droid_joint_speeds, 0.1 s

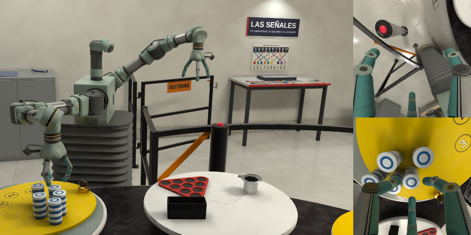R joints 87 134 -79 91 -130 122 20, -11 -711 221, 0 0 -100, 26 96 0, 53, tips 0 -35 147, 30 17 146, -30 17 147. L joints 131 4 -118 38 -101 140 -113, 559 102 500, 0 0 -100, 0 -100 0, 142, tips 0 82 147, 71 -41 147, -71 -41 147. Torso joints 334. Base. Camera 394 -2067 837, 3 97 -26, 100 -2 4

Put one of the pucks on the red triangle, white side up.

[0.17, 0.01, -0.23, 0.03, -0.02, -0.17, 0.10, 0.63, 0.000, 0.000, 0.000, 0.000, 0.000, 0.000, 0.000, 0.000, 0.000, 0.00, 0.00, 0.00, 0.01, 0.00, 0.00, 0.00, 0.00, 0.000, 0.000, 0.000, 0.000, 0.000, 0.000, 0.000, 0.000, 0.000, 0.000, 0.000, 0.000, 0.00]
